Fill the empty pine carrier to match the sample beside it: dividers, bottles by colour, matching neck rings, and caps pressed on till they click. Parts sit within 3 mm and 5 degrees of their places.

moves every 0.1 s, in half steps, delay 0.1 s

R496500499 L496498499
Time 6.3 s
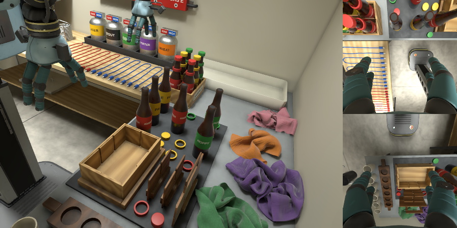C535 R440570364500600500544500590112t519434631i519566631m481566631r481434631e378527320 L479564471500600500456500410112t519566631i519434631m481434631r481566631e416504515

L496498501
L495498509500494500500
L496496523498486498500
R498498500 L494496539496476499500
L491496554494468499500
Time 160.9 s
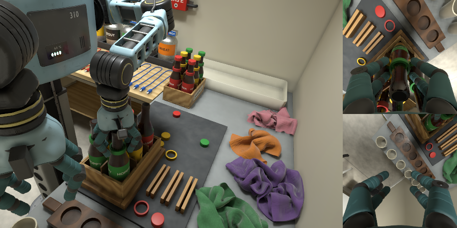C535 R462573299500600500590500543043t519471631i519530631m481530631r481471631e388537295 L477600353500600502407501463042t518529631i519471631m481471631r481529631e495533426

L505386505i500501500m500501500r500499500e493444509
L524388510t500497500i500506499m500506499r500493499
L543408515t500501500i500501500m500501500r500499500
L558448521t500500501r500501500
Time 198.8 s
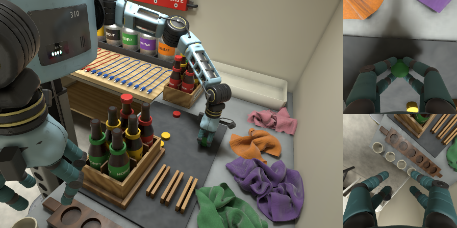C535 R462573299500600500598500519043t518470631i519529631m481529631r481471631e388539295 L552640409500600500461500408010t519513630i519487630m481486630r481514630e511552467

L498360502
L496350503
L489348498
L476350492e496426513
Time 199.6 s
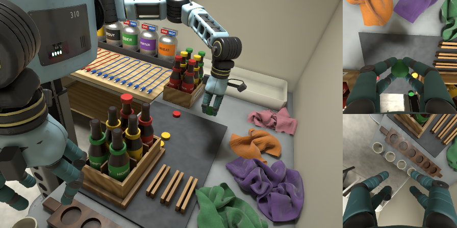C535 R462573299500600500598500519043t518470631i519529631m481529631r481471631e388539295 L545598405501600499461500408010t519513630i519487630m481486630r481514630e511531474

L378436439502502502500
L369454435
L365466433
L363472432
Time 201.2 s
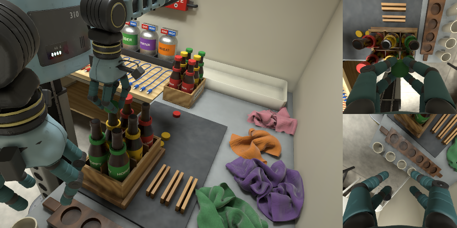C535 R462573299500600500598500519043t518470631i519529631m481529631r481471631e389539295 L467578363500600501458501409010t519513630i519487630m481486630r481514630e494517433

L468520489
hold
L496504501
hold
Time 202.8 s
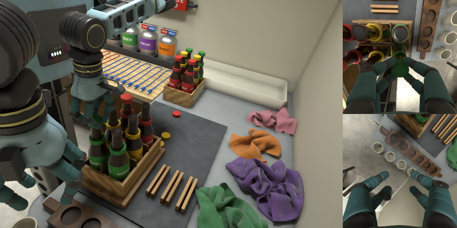C535 R462573299500600500598500519043t518470631i519529631m481529631r481471631e389539295 L461588361500600500458500409011t519514630i519487630m481486630r481515630e494521429

hold
Lt499488495i501519491m501519491r501480491
Lt499487494i501522489m501522489r501478489
Lt499485493i501524487m501524487r501475487
L498502502i501524487m501524488r501476487
L498506502t499486494i501524487m501524488r501476487
L498512502i501524488m501524488r501476488
L500518502
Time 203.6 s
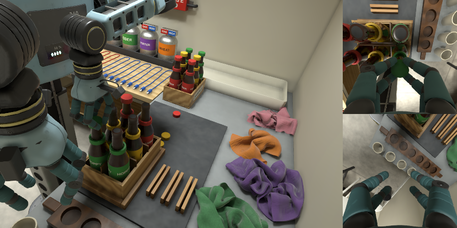C535 R462573299500600500598500519043t518470631i519529631m481529631r481471631e389539295 L461589361500600500458500409010t519513630i519487630m481486630r481514630e494521429

L500522502
hold
L500520502t500485493i500524487
hold
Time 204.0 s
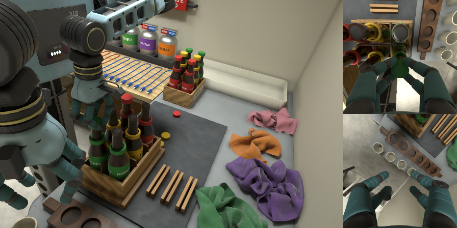C535 R462573299500600500598500519043t518470631i519529631m481529631r481471631e389539295 L461589361500600500458500409009t520512629i519487630m481487630r481514630e494521429

L500518502500500500500
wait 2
L500514502t499489496i500518492m500518492r500482492
L500510502t500496499i500506498m500506498r500494498
L500506502t500501500i500499500m500499500r500501500
L500500502t500503500i500497500m500497500r500503500
Lt500505500i500496500m500496500r500505500
Lt499510501i500490501m500491501r500509501
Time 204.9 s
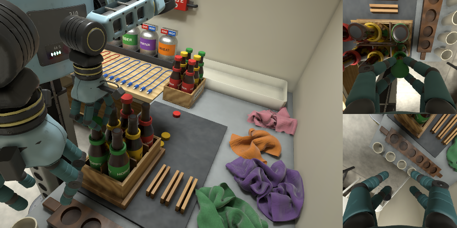C535 R462573299500600500598500519043t518470631i519529631m481529631r481471631e389539295 L461589361500600500458500409014t520515629i519484630m481484630r481517630e494521429

Lt499512501i500488501m500489501r500511501
Lt499507501i500491501m500492501r500506501
Li500496501m500497501
hold
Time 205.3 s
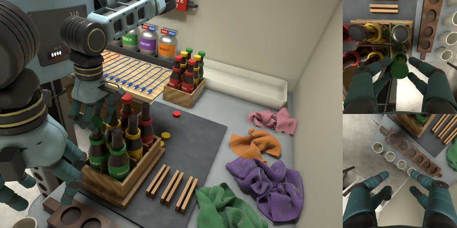C535 R462573299500600500598500519043t518470631i519529631m481529631r481471631e389539295 L461589361500600500458500409035t519526631i519474631m481474631r481526631e494521429

L499496504i500501500
L499478504500498500500
L503458508500494500500
L518442525500486500500
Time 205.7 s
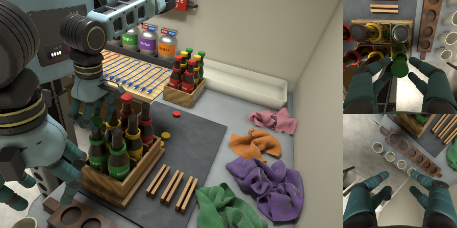C535 R462573299500600500598500519043t518470631i519529631m481529631r481471631e389539295 L461587361500600500459500409035t519526631i519474631m481475632r481526631e494520430

L540436546500476500500
L565450572500466500500
L584470593500460500500e545474602
L597492606500458500500
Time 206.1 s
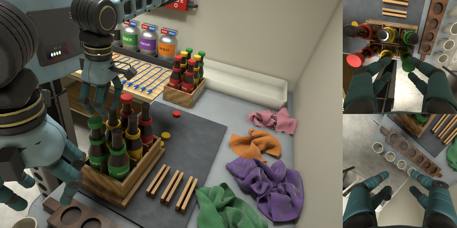C535 R462573299500600500598500519043t518470631i519529631m481529631r481471631e389539295 L469579369500600499473499404035t519526631i519474631m481475632r481526631e499516440

L600506611502456500500
L600514613502456500500
L600518613502456500500
L602520613502456500500
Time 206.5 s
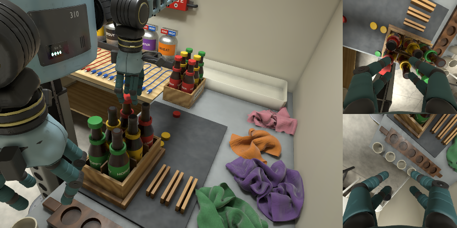C535 R462573299500600500598500519043t518470631i519529631m481529631r481471631e389539295 L485580386500600499496499400035t519526631i519474631m481475632r481526631e505515460

L602524613502454500500
L599536609502454500500e507522612
L595550606502454500500e501528603
L585574595502456500500e500536587
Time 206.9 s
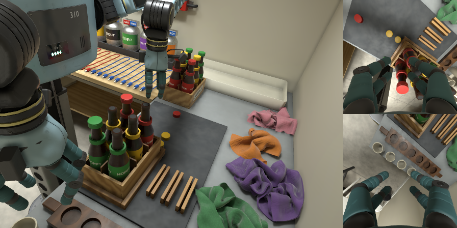C535 R462573299500600500598500519043t518470631i519529631m481529631r481471631e389539295 L500585402500600499520499402035t519526631i519474631m481475632r481526631e507519478

L571596584502456500500e503546564
L553618564502456500500e507550541
L538634544502454500500e511552516
L521644527502454500500
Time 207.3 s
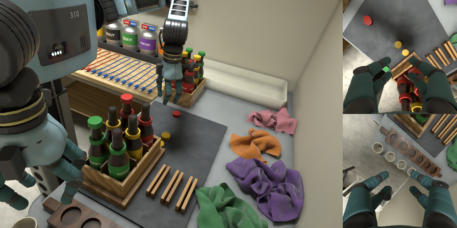C535 R462573299500600500598500519043t518470631i519529631m481529631r481471631e389539295 L510601412499600500542500409035t519525631i519474631m481475632r481526631e508526486

L511648516500456498500
L503648508500456498500
L499644506500458498500
L499624504500464498500
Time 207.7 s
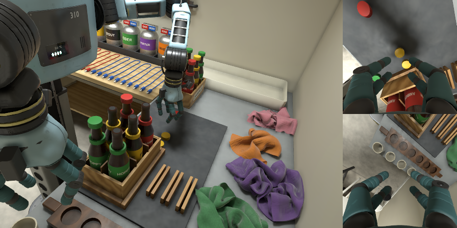C535 R462573299500600500598500519043t518470631i519529631m481529631r481471631e389539295 L512623414499600500562501421035t519525631i519474631m481475632r481526631e510535483

L497598505500474498500
L496562503
L496532503498492498500
hold
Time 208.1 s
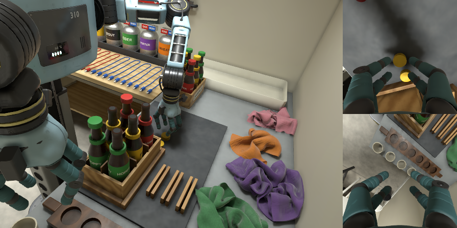C535 R462573299500600500598500519043t518470631i519529631m481529631r481471631e389539295 L511636414500600500570500429035t519525631i519474631m481475632r481526631e511541480

hold
hold
hold
L500508502
L502518502e502506486
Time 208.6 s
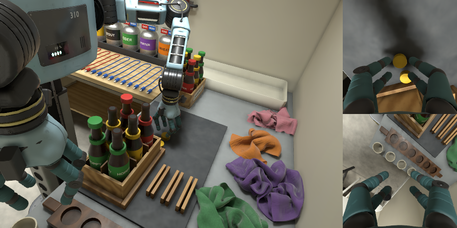C535 R462573299500600500598500519043t518470631i519529631m481529631r481471631e389539295 L511636414500600500571500429035t519525631i519474631m481475632r481526631e511541480

L502530502
L500536502t500496500i500505500m500506499r500495500
L498536502
L498530502t500496500i500505500r500495500
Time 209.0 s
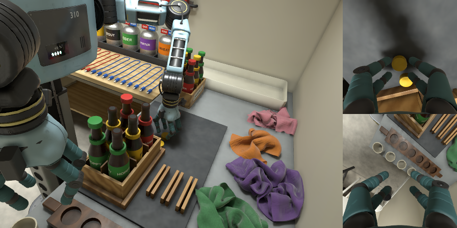C535 R462573299500600500598500519043t518470631i519529631m481529631r481471631e389539295 L512641414500600500571500429031t519524631i519476631m481477631r481524631e511543478

L498522502t500496500i500505500m500505500r500495500
Lt500496500i500505500m500504500r500495500
Lt500496500i500505500m500504500r500495500
L498502502t500496500i500505500m500504500r500495500
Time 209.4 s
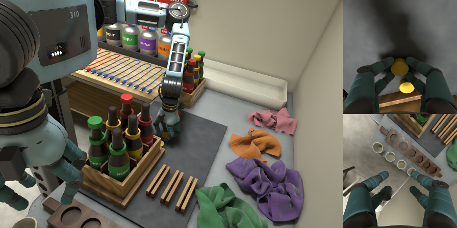C535 R462573299500600500598500519043t518470631i519529631m481529631r481471631e389539295 L512644414500600500571500429020t519519631i519482631m481482631r481518631e511545477

Lt500496500i500501500m500504500r500499500
Lt500497499i500506498m500506498r500494498
Lt500491496i500516493m500515493r500484493
Lt499485493i500526487m500524488r500475487
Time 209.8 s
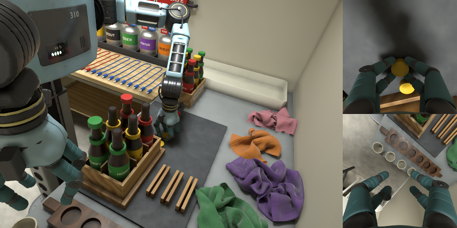C535 R462573299500600500598500519043t518470631i519529631m481529631r481471631e389539295 L512644414500600500571500429015t519516630i519485631m481485630r481515631e511545477

L498496502t499485493i500525487m500524488r500474487
L498478502r500476488
L498456502
L500420502
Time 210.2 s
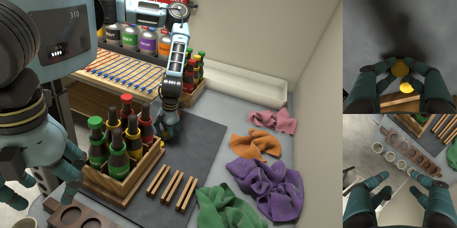C535 R462573299500600500598500519043t518470631i519529631m481529631r481471631e389539295 L512642414500600500571500429011t519514629i519487630m481487630r481514630e511544478

L498392502
L498370502e491438530
L498358500e487432531
Re500496500 L496354501
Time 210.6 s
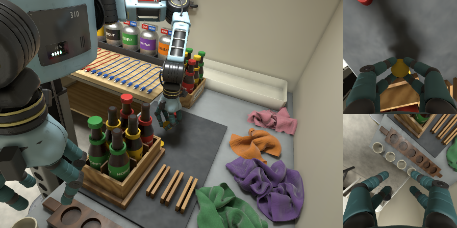C535 R462573299500600500598500519043t518470631i519529631m481529631r481471631e389539295 L512624414501600499571499430011t519514629i519487630m481487630r481514630e510535483

L493352497
L484354490502502502500
L472360478
L453370463
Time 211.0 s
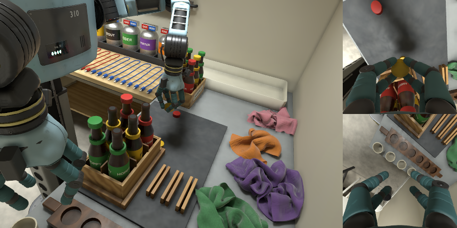C535 R462573299500600500598500519043t518470631i519529631m481529631r481471631e388538295 L510602413501600499571499429011t519514629i519487630m481487630r481514630e508525487

L437384448
L418404435500502502500
L406424422500504502500
L397442416
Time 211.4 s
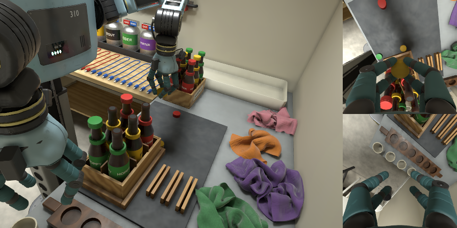C535 R462573299500600500598500519043t518470631i519529631m481529631r481471631e388538295 L500586404500600500570500429011t519514629i519487630m481488630r481514630e507518479

L392456411e484460391
L388466409500502500500
L387472407
L390480409498502500500
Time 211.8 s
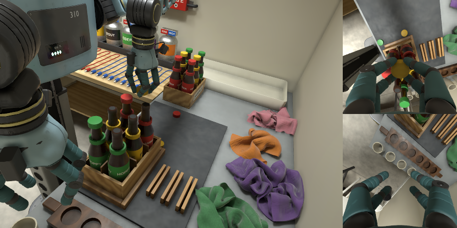C535 R462573299500600500598500519043t518470631i519529631m481529631r481471631e389539295 L484580389501600501569500428011t519514629i519487630m481488630r481514630e504512462

L397490416498502502500
L418504437
L444518459498502502500
L468518479
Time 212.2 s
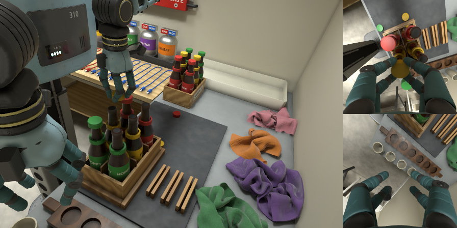C535 R462573299500600500598500519043t518470631i519529631m481529631r481471631e389539295 L470579378501600501568500427011t519514629i519487630m481488630r481514630e499511448

hold
hold
hold
hold
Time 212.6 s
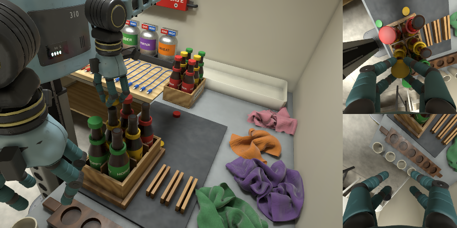C535 R462573299500600500598500519043t518470631i519529631m481529631r481471631e389539295 L469581377500600500568500427011t519514629i519487630m481488630r481514630e499511446

L497506505
L497514505
L499526506
L499532504
L501534504
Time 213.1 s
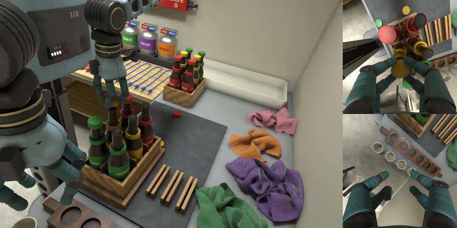C535 R462573299500600500598500519043t518470631i519529631m481529631r481471631e389539295 L468584377500600500568500427011t519514629i519487630m481488630r481514630e499512445

L499530504
L499524504
L499518504
L499512504
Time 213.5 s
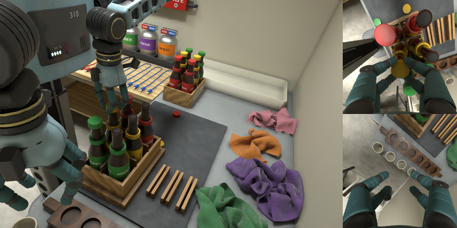C535 R462573299500600500598500519043t518470631i519529631m481529631r481471631e389539295 L468588377500600500568500427011t519514629i519487630m481488630r481514630e500514444

hold
L498502502
hold
hold
L500506502
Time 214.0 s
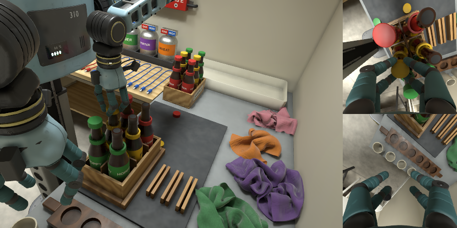C535 R462573299500600500598500519043t518470631i519529631m481529631r481471631e389539295 L468589377500600500568500427011t519514629i519487630m481488630r481514630e500514444

L500512502
L501516504
L501520504
L501520504
hold
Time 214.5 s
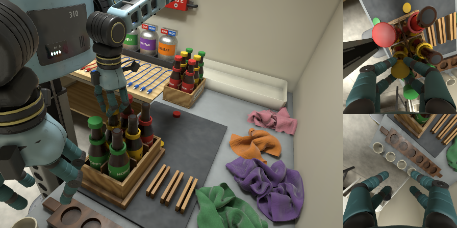C535 R462573299500600500598500519043t518470631i519529631m481529631r481471631e389539295 L468590377500600500568500427010t519514629i519487630m481488629r481514630e500515444

hold
L501514504t499490496i500518492m500517492r500482492
L501510504t500497499i500506498m500506498r500494498
L501506504t500501500i500499500m500499500r500501500
L501500504t500503500i500497500m500497500r500503500
Lt500505500i500495500m500495500r500505500
Lt499510501i500490501m500489501r500510501
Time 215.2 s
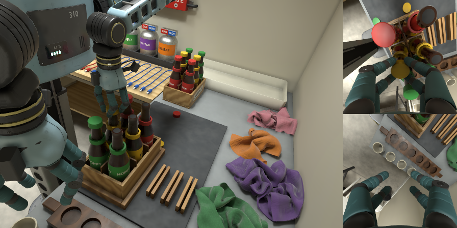C535 R462573299500600500598500519043t518470631i519529631m481529631r481471631e389539295 L468590377500600500568500427016t520516629i519484630m481485629r481516630e500515444

Lt499511502i500489501m500487501r500511501
Lt499506502i500492501m500491501r500507501
Li500497501m500496501
L498498502t500499500r500500501
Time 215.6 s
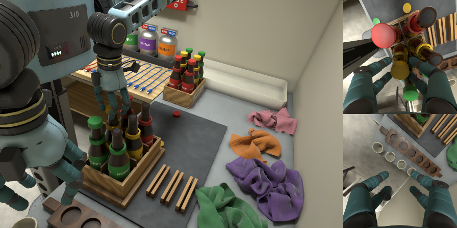C535 R462573299500600500598500519043t518470631i519529631m481529631r481471631e389539295 L469590377500600500568500427036t519526631i519474631m481474630r481526631e500515444

L498496502
L498478502500498500500m500501500r500499500
L497458505500496500500
L486444514500488500500
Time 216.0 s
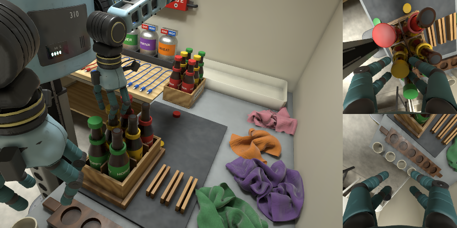C535 R462573299500600500598500519043t518470631i519529631m481529631r481471631e389539295 L468588377500600500569500427034t519525631i519475631m481474631r481525631e500514445

L472442529500480500500
L455464544500476500500
L444490554500472500500
L438518565500470500500e490474516
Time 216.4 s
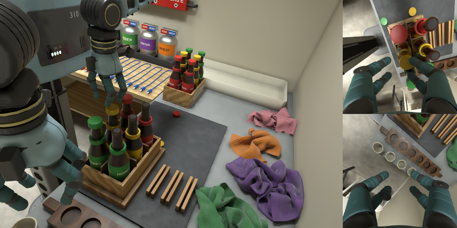C535 R462573299500600500598500519043t518470631i519529631m481529631r481471631e389539295 L463581382500600500576500436034t519525631i519475631m481474631r481525631e499509448

L439538573500468500500
L448558588500464500500
L462570602500462502500
L494578609500458502500
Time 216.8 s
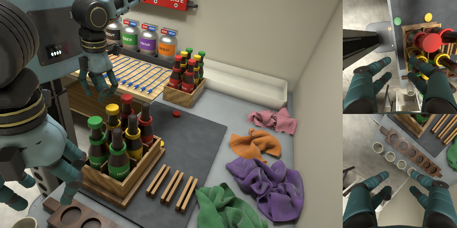C535 R462573299500600500598500519043t518470631i519529631m481529631r481471631e389539295 L455589394501600499587499451034t519525631i519475631m481474631r481525631e498506451

L524578608502458502500
L546570596502460502500
L558560580502464502500
L564564566500466500500
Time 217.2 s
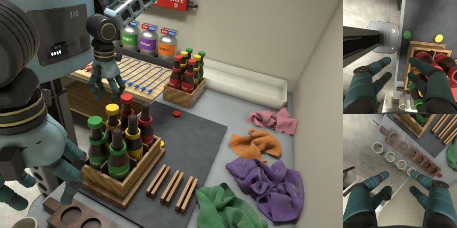C535 R462573299500600500598500519043t518470631i519529631m481529631r481471631e389539295 L460600409500600500596500470034t519525631i519475631m481474631r481525631e501507461

L566576558500464500500
L557598547502462500500
L545618537502458500500e524552486
L528632524502458498500e533580468
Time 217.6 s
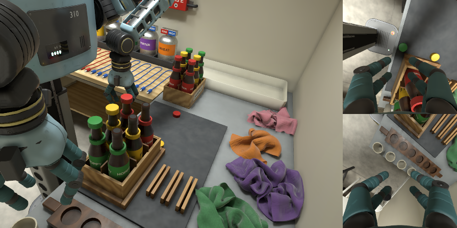C535 R462573299500600500598500519043t518470631i519529631m481529631r481471631e389539295 L469614416499600500599501490034t519525631i519475631m481474631r481525631e505513466

L514634514500460498500e538614473
L503616508500466498500e536626488
L499592504500474498500e529614503
L499558504e515578506
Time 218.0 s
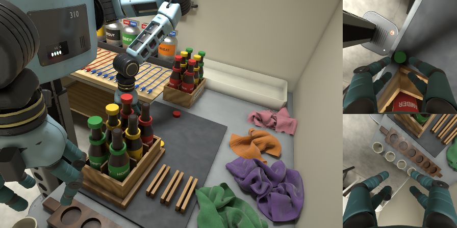C535 R462573299500600500598500519043t518470631i519529631m481529631r481471631e389539295 L471632418499600501600501509034t519525631i519475631m481475631r481525631e510530463

hold
hold
L500504500
hold
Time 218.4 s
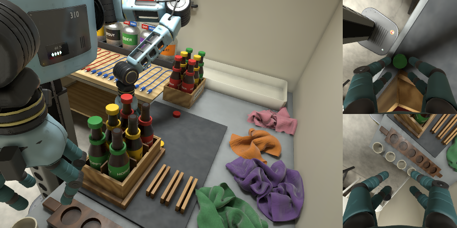C535 R462573299500600500598500519043t518470631i519529631m481529631r481471631e389539295 L471636418500600500599500512034t519525631i519475631m481475631r481525631e511535464

hold
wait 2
L498500502498494500500
L499500504498488500500e503514516
L499506504e503528520
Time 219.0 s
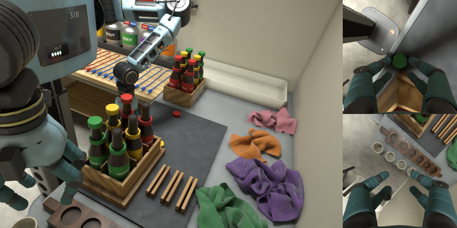C535 R462573299500600500598500519043t518470631i519529631m481529631r481471631e389539295 L471636418500600500599500515034t519525631i519475631m481475631r481525631e511536465

L501516504e503538518
L501528504e503550516
L500536502t500496500i500506500m500505500r500495500e501558518
L500536502e498556512
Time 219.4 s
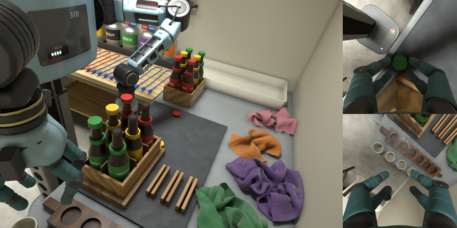C535 R462573299500600500598500519043t518470631i519529631m481529631r481471631e389539295 L471640418500600500598500518033t519525631i519475631m481475631r481524631e512542467

L498532502t500496500i500506500r500495500e498548512
L499522504t500496500i500506500m500505500r500495500e496540513
L498514502t500496500i500506500m500505500r500495500e498528512
Lt500496500i500506500r500495500e498520511
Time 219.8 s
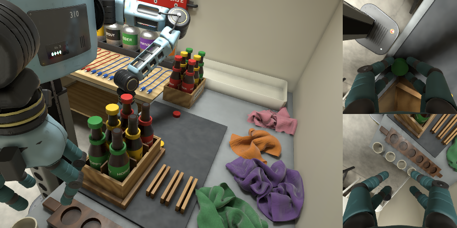C535 R462573299500600500598500519043t518470631i519529631m481529631r481471631e389539295 L471644418500600500598500518020t519519631i519483631m481481631r481518631e512549469

Lt500496500i500503500m500505500r500495500
Lt500496500i500500499m500505500r500500499
Lt499500500i500503499m500501500r500498499
Lt500494498i500514495m500511496r500487496
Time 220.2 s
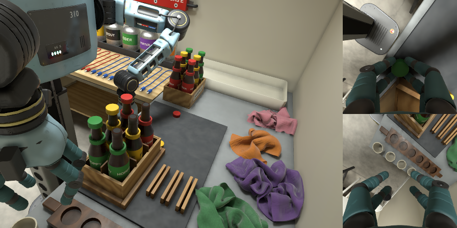C535 R462573299500600500598500519043t518470631i519529631m481529631r481471631e389539295 L471644418500600500598500518017t519517631i519484631m481484631r481517631e511550470

Lt500487494i500524489m500520490r500477490
L500496502t500483492i500528485m500526486r500472486
L498478502i500526486m500524487e500498514
L496454501e499494520
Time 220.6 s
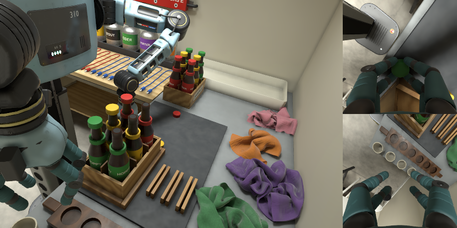C535 R462573299500600500598500519043t518470631i519529631m481529631r481471631e389539295 L471644418500600500598500518007t520513629i519489630m481487630r481515631e511550471

L489420496e502478522
L484392488500502498500
L472374480500504500500
L463366472502506500500
